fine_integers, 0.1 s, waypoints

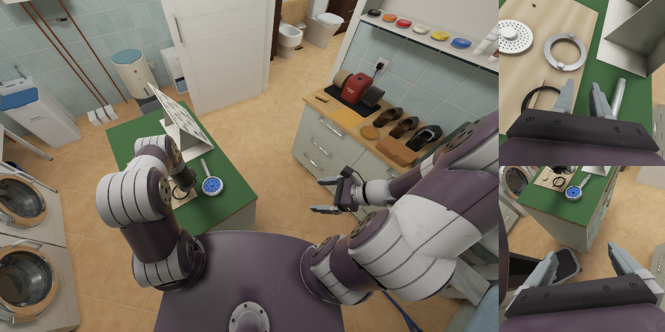R 290 -214 292, 27 63 -73, 94 -34 5, 94. L 465 359 75, 56 40 -73, 69 -71 13, 32. Base. Camera 11 4 871, 55 3 -83, 6 -100 0
29026,-21363,29154,-21258,-15203,-8783,9400,46521,35851,7465,-25471,-11148,-10806,3151,0,0,0

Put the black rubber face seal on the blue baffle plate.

29131,-21337,29169,-21263,-15217,-8785,9400,41408,37540,7465,-23687,-12954,-8945,4249,-16,10,2
